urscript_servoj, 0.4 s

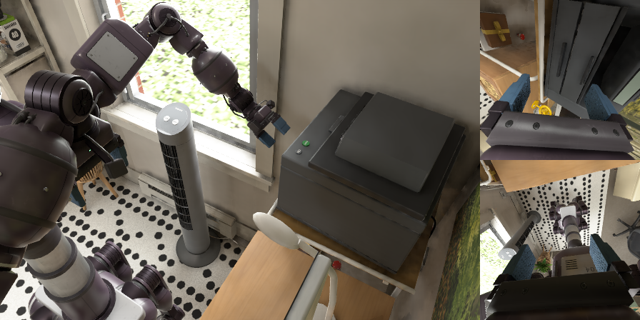R joints 103 28 -46 101 -67 114 -76, 384 59 690, 0 0 -100, 0 -100 0, 94. L joints 14 108 -63 96 -109 -22 -62, 451 671 323, 86 -7 -50, 50 -4 87, 94. Torso joints 374. Camera 825 -167 1178, -36 58 -73, 86 51 -2
servoj([1.7987, 0.4848, -0.8027, 1.7676, -1.1757, 1.9890, -1.3343]) # right
rq_move(0) # right
servoj([0.2411, 1.8764, -1.1007, 1.6782, -1.8977, -0.3867, -1.0786]) # left
rq_move(1) # left
set_torso([0.374])

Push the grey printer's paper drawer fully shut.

halt
